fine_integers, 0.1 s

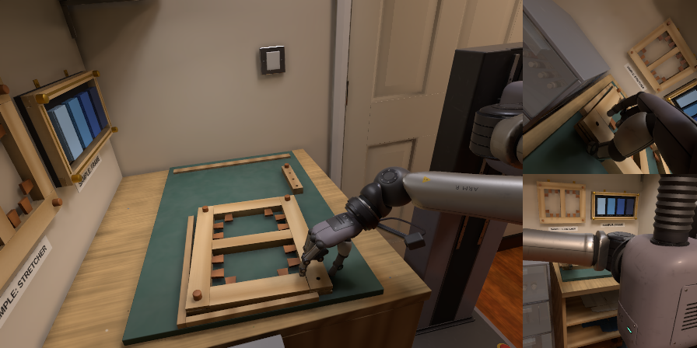R 153 -569 44, 3 -32 -95, 9 -94 32, 32, tips 13 8 104, 13 70 105, 5 36 62, -8 34 55. Base. Camera 514 -708 449, -88 13 -46, 18 98 -8
15344,-56912,4407,28112,1352,204,3224,1285,834,10415,1262,7000,10509,543,3635,6182,-828,3373,5540,0,0,0

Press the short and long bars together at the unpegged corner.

15388,-56867,6317,28118,1354,204,3232,1268,772,10413,1289,7062,10567,544,3637,6194,-826,3373,5550,7,11,0
